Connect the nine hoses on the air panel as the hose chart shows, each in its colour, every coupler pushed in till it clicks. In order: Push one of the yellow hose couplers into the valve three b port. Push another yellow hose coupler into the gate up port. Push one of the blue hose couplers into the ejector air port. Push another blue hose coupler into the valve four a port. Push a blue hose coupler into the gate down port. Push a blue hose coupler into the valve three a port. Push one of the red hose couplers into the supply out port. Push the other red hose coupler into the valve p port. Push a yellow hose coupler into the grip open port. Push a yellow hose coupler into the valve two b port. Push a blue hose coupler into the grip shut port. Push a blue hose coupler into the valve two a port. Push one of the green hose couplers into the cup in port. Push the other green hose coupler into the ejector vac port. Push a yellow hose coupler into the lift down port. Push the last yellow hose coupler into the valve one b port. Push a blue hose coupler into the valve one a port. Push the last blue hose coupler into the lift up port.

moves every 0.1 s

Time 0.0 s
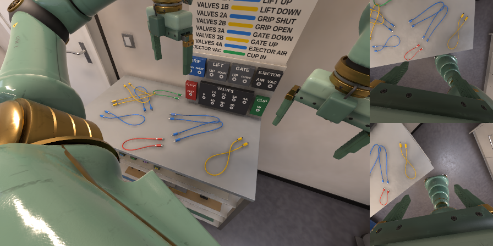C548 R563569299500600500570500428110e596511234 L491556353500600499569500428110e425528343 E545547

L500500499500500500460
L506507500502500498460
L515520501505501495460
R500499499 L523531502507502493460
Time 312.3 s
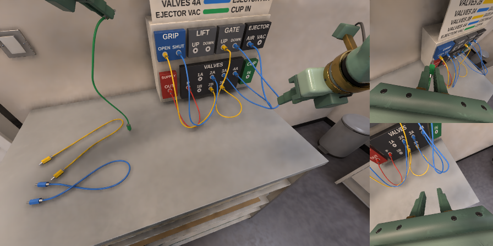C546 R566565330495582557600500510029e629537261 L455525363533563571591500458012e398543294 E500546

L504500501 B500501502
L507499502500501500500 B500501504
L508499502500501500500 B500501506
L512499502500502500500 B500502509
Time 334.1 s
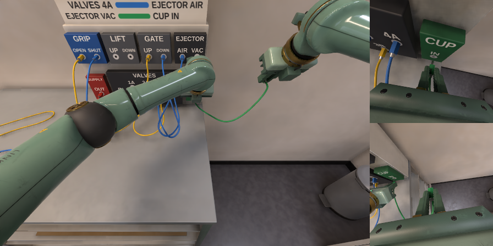C546 R561566357496582557600500507012e617536279 L511600378501581558600500499012e453559302 E500546

L500500503506501500500
L500500503505501500500
L499500504503500500500
L500500504
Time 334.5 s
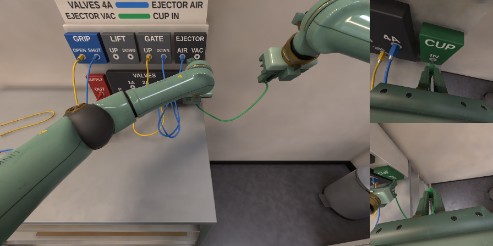C546 R561566357496582557600500507012e617536279 L511601380501577564600500498012e452560302 E500546

L500499505501500500500
L499498505
L500499505
L500499506
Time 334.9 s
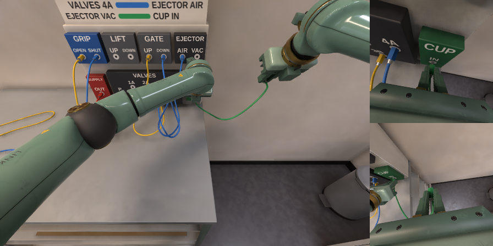C546 R561566357496582558600500507012e617536279 L511601382501577564600500498012e453559302 E500546

L500499507
L500499508
L500499508
hold
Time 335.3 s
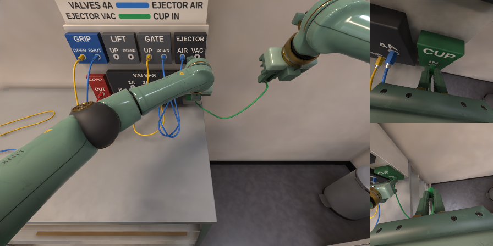C546 R561566358496582558600500507012e617536279 L511601384501577563600500498012e456559302 E500546

hold
L500499501
L500499500
hold
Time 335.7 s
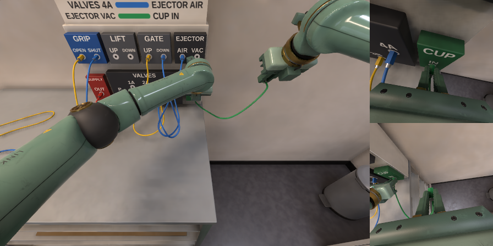C546 R561566357496582557600500507012e617536279 L511601383501577564600500498012e455559302 E500546

hold
hold
hold
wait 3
L500499500500500500516
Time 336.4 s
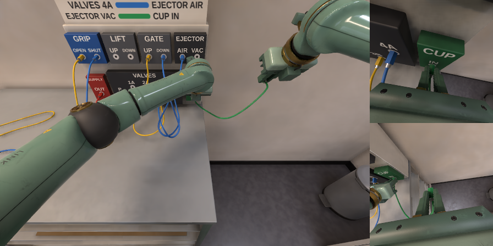C546 R561566357496582557600500507012e617536279 L511601383501577564600500498012e455559302 E500546

hold
hold
L500490494
L500477485
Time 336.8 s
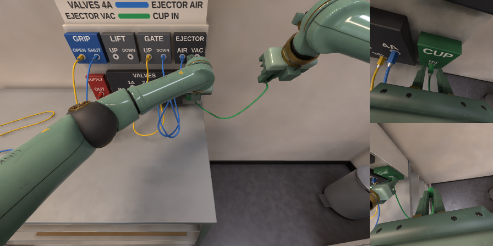C546 R561566357496582557600500507012e617536279 L511598382501577564600500498028e454558302 E500546

L500465478e482490505
L500458474e483486505
R494497501 L500454471500500500500e486484504
R485495502500501500500 L500453470e490481503
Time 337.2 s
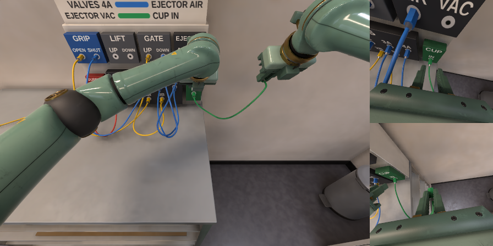C546 R559565358496582557600500507012e616536279 L511579370502576565600500498028e446553304 E500546

R478493503 L498453472
R474492505500501500500 L496453473
R470492505500502500500 L485459475499500500500
R468490505 L470472479498501500500
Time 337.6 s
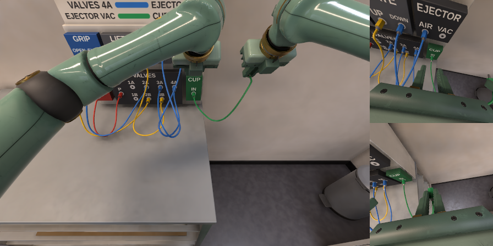C546 R547562360497582557600500505012e608532287 L506561359502577564600499497028e441544306 E500546

R466490506500501500500 L458486481498501501500
R466491506500502500500 L452497481498501501500
R467490505 L449502480498502500500
R467490505501501500500 L448504479497502500500
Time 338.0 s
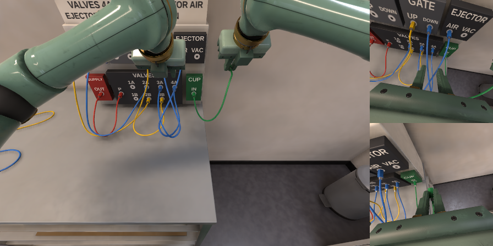C546 R532558363499582557600500502012e596528294 L485559351504578563600500494028e420544303 E500546

R467492506501502501500 L448505479
R467495506 L449505480497501501500
R469498506500501500500 L449505480497502501500e453508475
R471500507 L449504480e455510471
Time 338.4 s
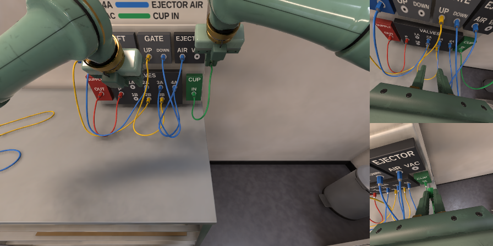C546 R518556366500582557600500500012e582525299 L463562343505580560600500492028e399546294 E500546

R477502510501501500500 L450504480498501500500e457508467
R484504515 L452504480497502500500e461507465
R490505517 L457504483
R495505518 L462504485498501501500
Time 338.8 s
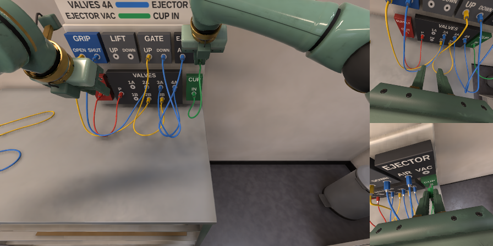C546 R512559373501582557600500499012e572526302 L443563335507581558599499489028e381550279 E500546

R498503516 L469503487
R499503514 L475502489
R500502510500501500500 L484501493499501500500
L493500497
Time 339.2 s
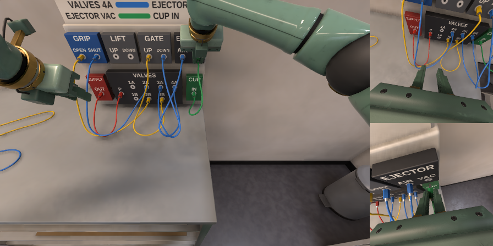C546 R511560379501582557600500498012e567528303 L434564332507582557599500488028e373550269 E500546

hold
hold
hold
hold
R500500500501500500500
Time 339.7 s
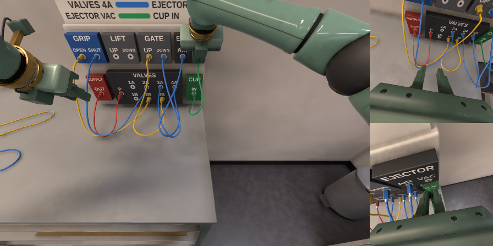C546 R511560379501582557600500498012e567528303 L434564332507582557599500488028e373550268 E500546

R500500502505499500500
R500500504508499500500
R500500505
R500500505
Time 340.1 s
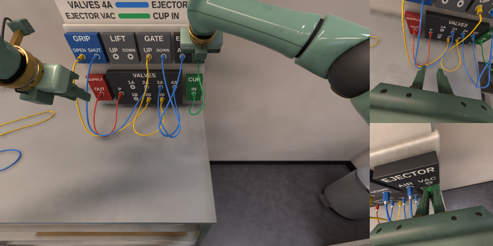C546 R511560381501577563600500499012e569530303 L434564332507582557599500488028e373550268 E500546

R500499505
R500499505 L500500499
R501499505
R501499506
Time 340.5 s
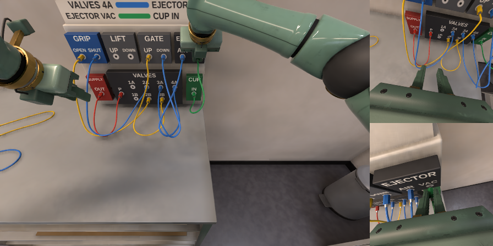C546 R511560383500578563600500500012e567530303 L434564332507582557599500488028e373550269 E500546

R501499507
R501500508
R501500507502500500500
hold
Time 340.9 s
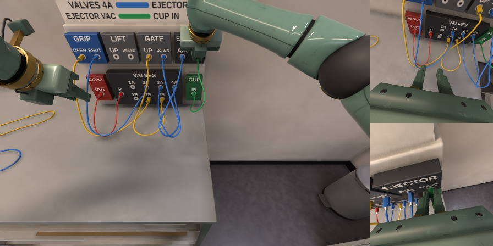C546 R511560385500578563600500500012e565530303 L434564332507582557599500488028e373550269 E500546

R501499502
R501499500
R501499499
hold
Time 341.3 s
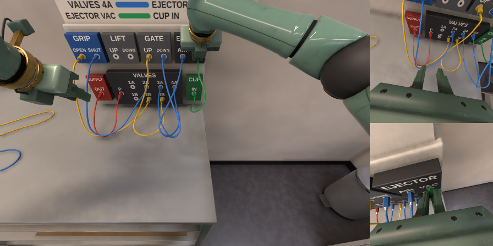C546 R511560384500577564600500500012e566530303 L434564332507582557599500488028e373550268 E500546

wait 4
R502498499
hold
hold
R502498499500501500516
hold
hold
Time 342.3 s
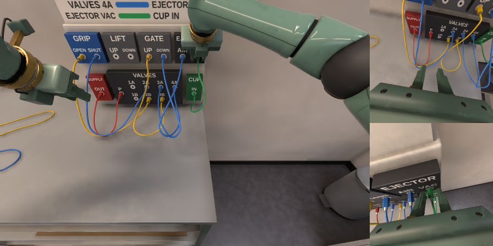C546 R512560384500577563600500499028e566530303 L434564332507582557599500488028e373550268 E500546

R500500499
R500496496
R503483485
R509474473500499500500
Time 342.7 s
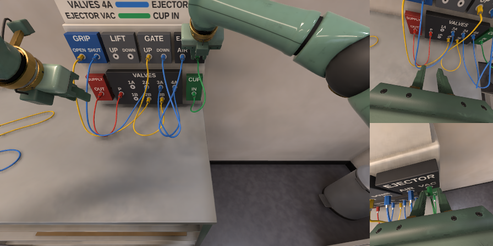C546 R512557381501577563600500499028e569528302 L434564332507582557599500488028e373550268 E500546

R519477463499499500500e536483490
R530486458498499500500e546486486
R538499458497498500500e553494482
R541509459497497500500
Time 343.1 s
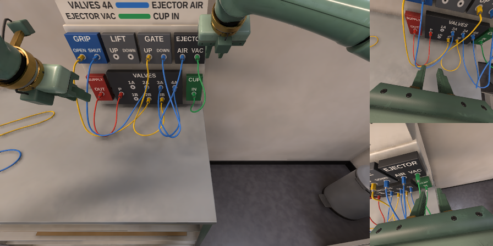C546 R524551365499578563600500502028e588523297 L434564332507582557599500488028e373550268 E500546

R543515460497498500500
R543516460497498500500
R542516460497498499500
R541515462497498499500
